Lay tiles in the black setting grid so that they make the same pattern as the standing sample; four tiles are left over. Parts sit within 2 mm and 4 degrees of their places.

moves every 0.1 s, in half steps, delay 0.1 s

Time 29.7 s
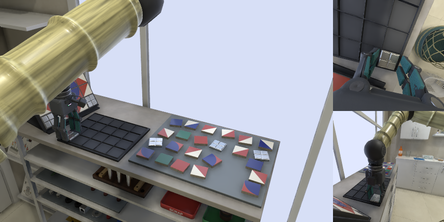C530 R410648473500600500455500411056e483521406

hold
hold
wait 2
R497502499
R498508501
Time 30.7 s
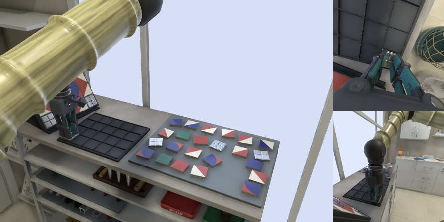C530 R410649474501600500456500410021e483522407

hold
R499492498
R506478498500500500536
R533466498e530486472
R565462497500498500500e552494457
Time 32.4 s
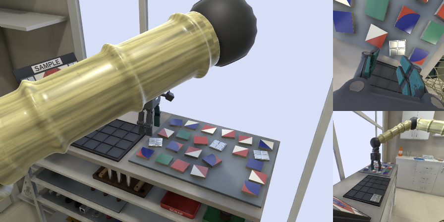C530 R492641470499600499463499407057e522530366

R623500493501496497500e527524462
R624498495499496498500e522524468
R624498495e518522474
R622500495499498498500e514520480
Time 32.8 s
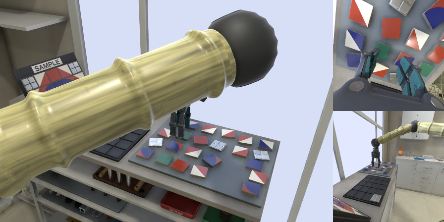C530 R520641468500600499465499406057e527535358

R624500495501496497500e512520485
R624500495501496497500e507518491
R622498495501496497500e506522498
R618498495e504524505
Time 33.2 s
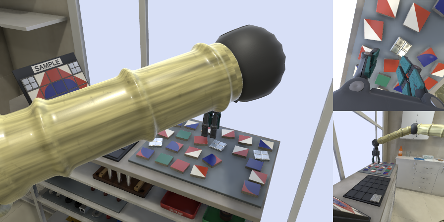C530 R547641467500600499468499405057e529540356

R607500495499498498500e499522509
R591500498499496498500e497524514
R570502500e495520517
R553504500
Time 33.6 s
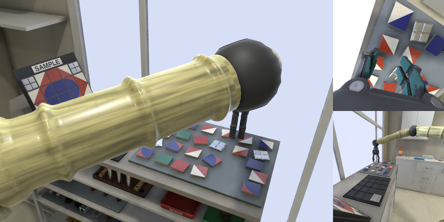C530 R568642466500600499470499404057e529545359

R532504499
R513506500
R501502502
hold
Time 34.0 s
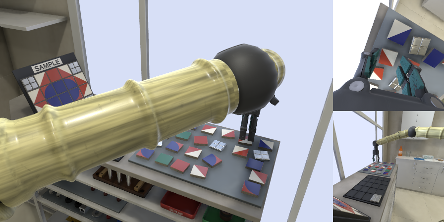C530 R574644466500600499470499405057e528546361

hold
hold
R496498500
hold
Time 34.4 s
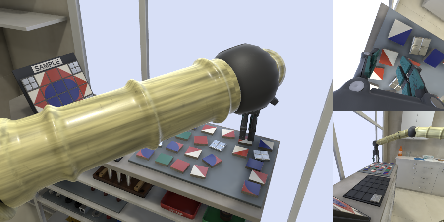C530 R573643466501600499470499405057e528546361

hold
R496498500
hold
hold
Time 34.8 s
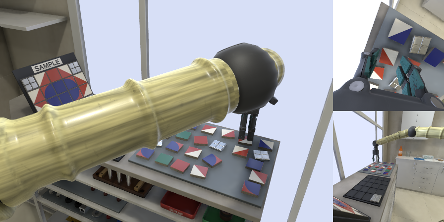C530 R573643466501600499470499405057e528546361

hold
R500516500502498499500
R502530499
R502532499
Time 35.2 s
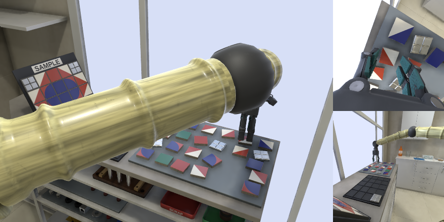C530 R573646466501600499471500404057e528548361

R500524500
R497510499
hold
R496496500
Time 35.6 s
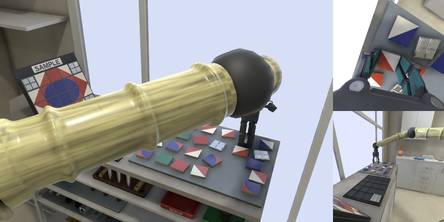C530 R573650466501600500471500404057e528549362

R496496501500500500486
hold
R496498500
hold
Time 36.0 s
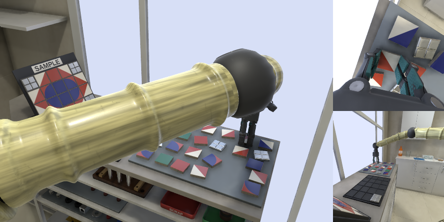C530 R573650466501600500471500404048e528549362

hold
R496498500500500500493
R497500499500500500504
hold
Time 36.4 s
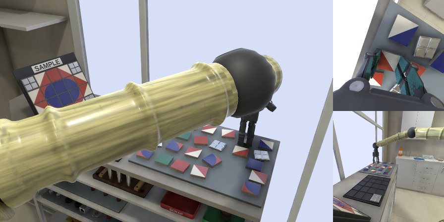C530 R573650466501600499471500404048e528549362

hold
R500498500
hold
hold
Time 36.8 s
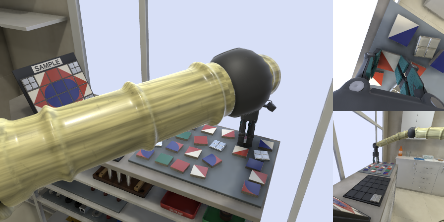C530 R573650466501600499471500404048e528549362

hold
hold
hold
R500498500
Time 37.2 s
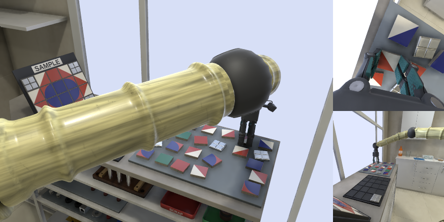C530 R573650466501600500471500404048e528549362

hold
R500498500
hold
hold
R497484499
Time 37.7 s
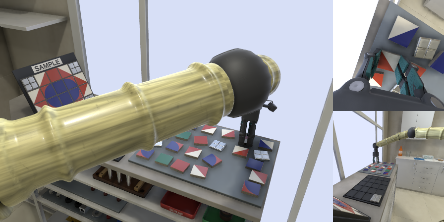C530 R573650466501600500471500404048e528549362

R489470500500502500500
R456464503500514500500
R420468508500526500500e504468482
R390478513500534500500e501470487
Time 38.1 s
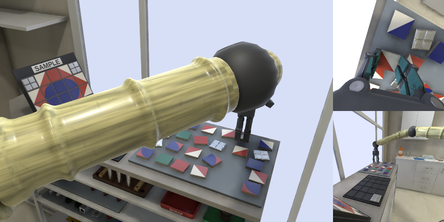C530 R565644467501600500461500408048e529544359

R370488516498538501500e495470498
R361494515498540501500e490470508
R361496515499540503500e487472516
R363496515499540503500e484476521
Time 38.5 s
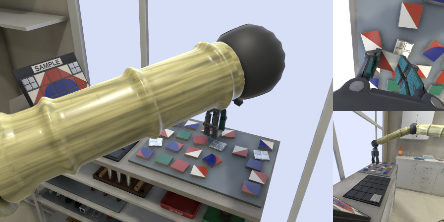C530 R537643470501600500436501423048e527536360

R365496516499542503500e480474527
R367500515499542503500e476476534
R371502516501542502500e472476540
R375502514501540502500e467474544
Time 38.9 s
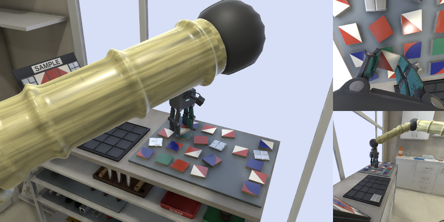C530 R507642474501600500415501447048e521529367

R375504514499540503500e460472549
R371502516499542503500e456472553
R365498516500542500500e449470557
R365496516500540500500e443468559
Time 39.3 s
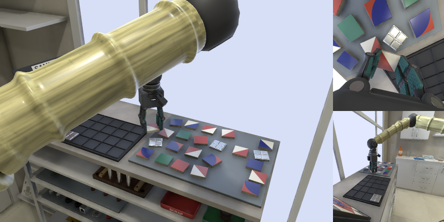C530 R479643477501600499403501476048e511522379

R367496515501540502500e437470562
R371498516501542502500e433472561
R371500516500542500500e429474561
R370498516500540500500e422476561
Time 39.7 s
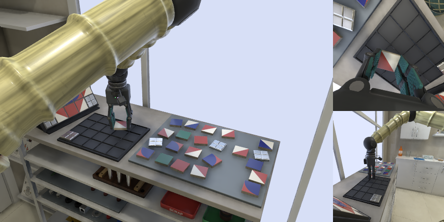C530 R451643481501600500400501508048e496516393

R371498516501538502500e419476558
R385498513501536502500e423480552
R401500509500532500500e431484543
R420502508500526500500e442492534
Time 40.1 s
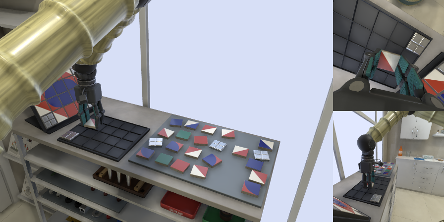C530 R425643483501600500406501534048e478511404

R437506508501520502500
R462508506501512502500
R482510502500506500500
R494506500
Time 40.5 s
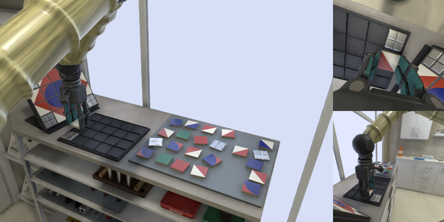C530 R416645485501600500410501544048e471511409

hold
hold
R498510501500502500500
R494520502
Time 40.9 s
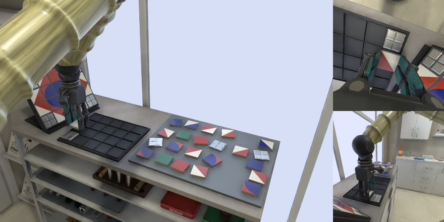C530 R415646485501600500411501545048e470511410

R496524501
R498518501
R499512498
R497510499
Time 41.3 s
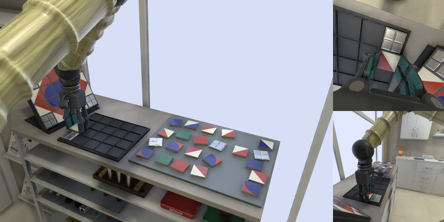C530 R415649485500600500411500545048e469513411

R497510499500500500500
hold
hold
R499500498
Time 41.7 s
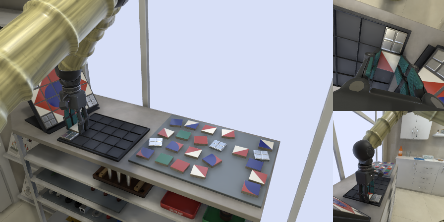C530 R415650485500600500411500545048e469513411

R499496498e504504500
Re504504500
R502496499497498499500
R502500499
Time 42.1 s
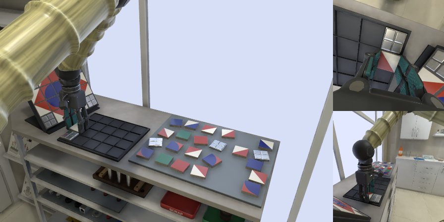C530 R415650485501600499411501545048e470514411

R500504500
R499506498
R499504498
R500504500500500500500
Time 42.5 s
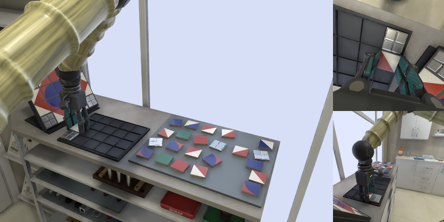C530 R415650485501600499411501545048e470514411

hold
hold
R500500500500500500500
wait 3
R500500500500500500510
R500500500500500500509
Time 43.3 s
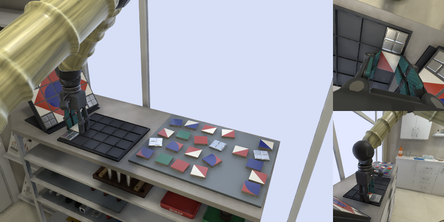C530 R415650485500600500410501545048e470514411

hold
hold
R498494501
R500484500
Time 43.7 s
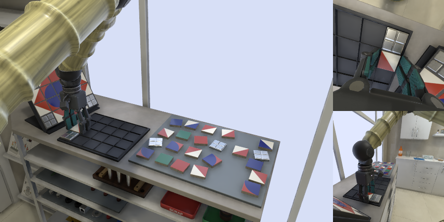C530 R415650485500600499410501545057e470514411

R514472497
R545462496500498500500
R579462494500494500500e559488457
R608476492500492500500e576502451
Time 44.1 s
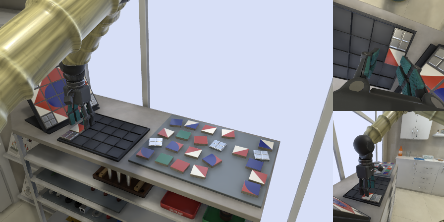C530 R425643484501600500410501543057e477510405

R625492492500492500500e579512447
R629498493500494500500e575516449
R629500493499494498500e570520448
R629498493499492498500e565520450
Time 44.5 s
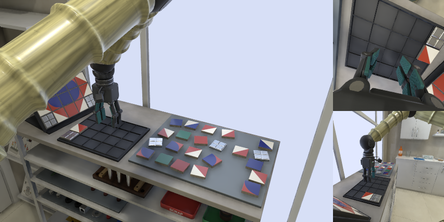C530 R453641483501600500407501538057e494513393

R629500491500492500500e560522450
R629500493500494500500e557522451
R629502491499492498500e553526453
R629500493499492498500e547526455
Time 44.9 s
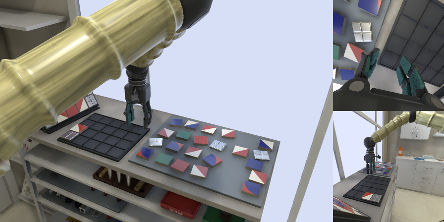C530 R482642481500600499405500532057e507519382

R629500493499494498500e542528459
R629498493501494497500e539528462
R629498493502492499500e536528463
R628498493502492499500e529530470
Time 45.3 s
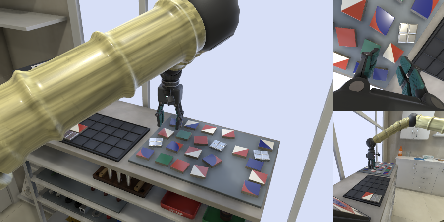C530 R511642479500600499404500527057e516526373

R628500493499492498500e525534476
R628500493499492498500e521534482
R623500493501494497500e517530487
R611500493501494497500e511530496
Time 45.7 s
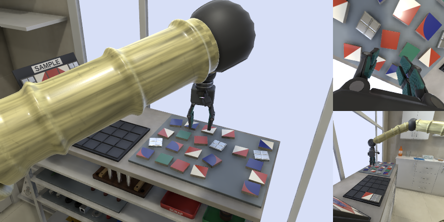C530 R539642477500600499402500521057e521533369

R592500496e506528500
R571502497499496498500
R552504498501496497500
R529508498
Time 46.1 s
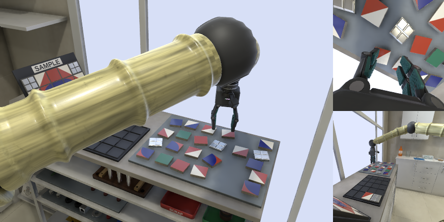C530 R556643476500600499402500518057e522539370

R513508500
R503504501
hold
hold
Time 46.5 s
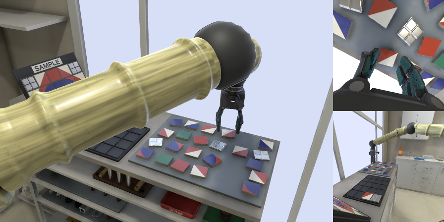C530 R558644476501600500402501518057e522540370

hold
hold
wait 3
R498510501
R501524502498498501500
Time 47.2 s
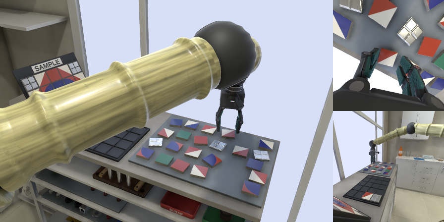C530 R558645476501600500402501518057e522540371

R503528501
R500520500
R499508498
R497500499
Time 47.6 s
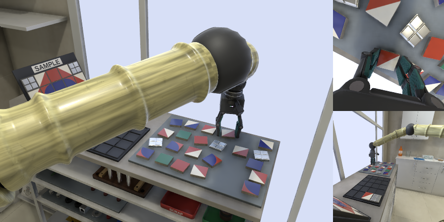C530 R559650476500600499401501517057e521543373

hold
R497498499500500500486
hold
R500498500
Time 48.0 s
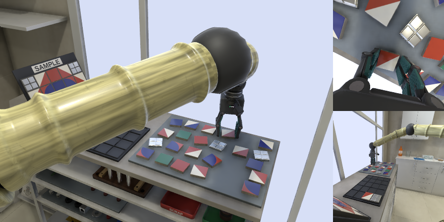C530 R559650476500600499401500517047e522543372

hold
hold
R497498499500500500493
R497498499500500500504
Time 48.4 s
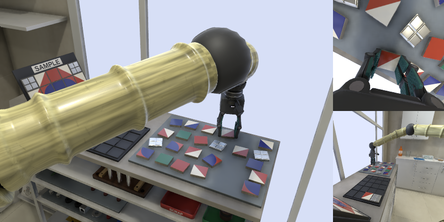C530 R559650476500600499401500517048e521543373

hold
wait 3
R498486501
R490474502
R460468506500502500500e501478491
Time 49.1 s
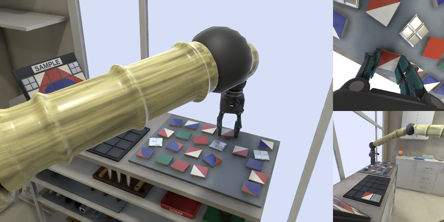C530 R558647477500600499401500517048e522541372

R426472514500506500500e495470498
R399480522499508498500e488466507
R381490525500508500500
R376496527500508500500
